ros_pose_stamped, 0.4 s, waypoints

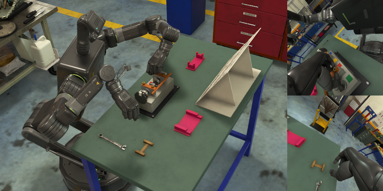R 424 -368 1052, 0 0 -100, 87 -49 0, 10, tips 15 29 125, 15 65 126, 6 44 74, -10 40 66, -21 39 59. L 438 35 974, 0 1 -100, 56 83 1, 13, tips 18 -27 107, 17 -66 108, 6 -44 74, -10 -40 66, -21 -39 59. Camera 797 -1372 2119, -22 71 -67, 97 23 -7
right_pose: {position: {x: 0.4240, y: -0.3678, z: 1.0524}, orientation: {x: -0.864, y: -0.504, z: 0.000, w: 0.001}}
right_gripper: {position: 0.0103}
right_thumb: {thumb_x: 0.0152, thumb_y: 0.0292, thumb_z: 0.1245}
right_index: {index_x: 0.0149, index_y: 0.0651, index_z: 0.1256}
right_middle: {middle_x: 0.0063, middle_y: 0.0438, middle_z: 0.0738}
right_ring: {ring_x: -0.0098, ring_y: 0.0402, ring_z: 0.0657}
right_little: {little_x: -0.0214, little_y: 0.0393, little_z: 0.0593}
left_pose: {position: {x: 0.4376, y: 0.0353, z: 0.9736}, orientation: {x: -0.294, y: -0.956, z: -0.003, w: 0.001}}
left_gripper: {position: 0.0127}
left_thumb: {thumb_x: 0.0178, thumb_y: -0.0273, thumb_z: 0.1066}
left_index: {index_x: 0.0172, index_y: -0.0663, index_z: 0.1083}
left_middle: {middle_x: 0.0065, middle_y: -0.0437, middle_z: 0.0737}
left_ring: {ring_x: -0.0098, ring_y: -0.0403, ring_z: 0.0659}
left_little: {little_x: -0.0214, little_y: -0.0389, little_z: 0.0593}

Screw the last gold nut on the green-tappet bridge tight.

right_pose: {position: {x: 0.4236, y: -0.3677, z: 1.0518}, orientation: {x: -0.864, y: -0.504, z: 0.000, w: 0.001}}
right_thumb: {thumb_x: 0.0154, thumb_y: 0.0284, thumb_z: 0.1245}
right_index: {index_x: 0.0147, index_y: 0.0649, index_z: 0.1255}
right_middle: {middle_x: 0.0063, middle_y: 0.0439, middle_z: 0.0740}
right_ring: {ring_x: -0.0098, ring_y: 0.0403, ring_z: 0.0653}
right_little: {little_x: -0.0209, little_y: 0.0395, little_z: 0.0585}
left_pose: {position: {x: 0.4384, y: 0.0374, z: 0.9733}, orientation: {x: 0.061, y: -0.998, z: 0.000, w: -0.001}}
left_gripper: {position: 0.0131}
left_thumb: {thumb_x: 0.0185, thumb_y: -0.0270, thumb_z: 0.1067}
left_index: {index_x: 0.0168, index_y: -0.0670, index_z: 0.1081}
left_middle: {middle_x: 0.0057, middle_y: -0.0437, middle_z: 0.0745}
left_ring: {ring_x: -0.0099, ring_y: -0.0406, ring_z: 0.0664}
left_little: {little_x: -0.0207, little_y: -0.0389, little_z: 0.0592}
